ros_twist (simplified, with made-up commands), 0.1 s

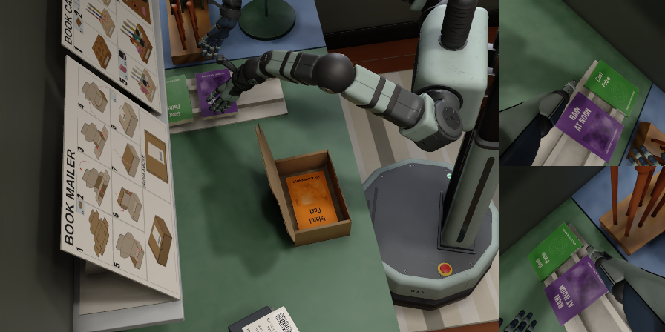R 693 -65 154, -8 91 -41, 56 -30 -77, 25, tips 47 87 63, 23 120 81, 4 129 86, -15 122 82. L 658 34 154, 52 -74 -42, -23 -60 77, 23, tips 46 -87 63, 22 -118 85, 3 -127 88, -14 -119 86. Base. Camera 225 1262 1653, 16 -53 -83, -98 -20 -7

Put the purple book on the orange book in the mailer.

right_twist: {linear: {x: 0.004, y: -0.019, z: 0.008}, angular: {x: 0.00, y: 0.00, z: 0.00}}
right_gripper: {position: 0.025}
right_thumb: {thumb_x: 0.000, thumb_y: 0.000, thumb_z: 0.000}
right_index: {index_x: 0.000, index_y: 0.000, index_z: 0.000}
right_middle: {middle_x: 0.000, middle_y: 0.000, middle_z: 0.000}
right_ring: {ring_x: 0.000, ring_y: 0.000, ring_z: 0.000}
left_twist: {linear: {x: 0.004, y: -0.013, z: 0.003}, angular: {x: 0.00, y: 0.00, z: 0.00}}
left_gripper: {position: 0.023}
left_thumb: {thumb_x: 0.000, thumb_y: 0.000, thumb_z: 0.000}
left_index: {index_x: 0.000, index_y: 0.000, index_z: 0.000}
left_middle: {middle_x: 0.000, middle_y: 0.023, middle_z: 0.013}
left_ring: {ring_x: 0.000, ring_y: 0.000, ring_z: 0.000}
cmd_vel: {linear: {x: 0.000, y: 0.000}, angular: {z: 0.00}}
